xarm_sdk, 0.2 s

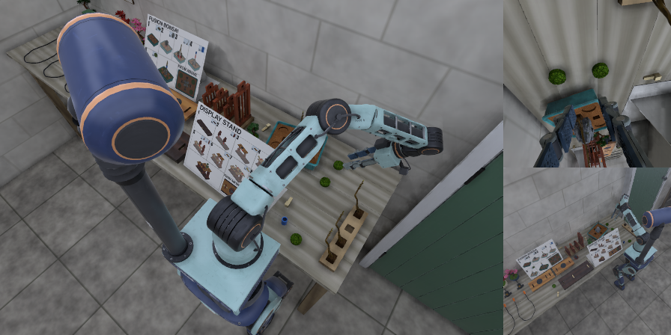R 549 -145 146, -6 63 -78, -100 -9 0, 41. Base. Camera -183 -208 1026, 46 33 -82, 58 -82 -1
arm.set_servo_cartesian([549.1, -145.1, 145.7, 179.7, 39.1, -85.1])
arm.set_gripper_position(253)
base.move(0.0, 0.0, 0.0)

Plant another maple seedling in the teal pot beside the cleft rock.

arm.set_servo_cartesian([525.2, -192.9, 147.7, 179.8, 33.5, -87.4])
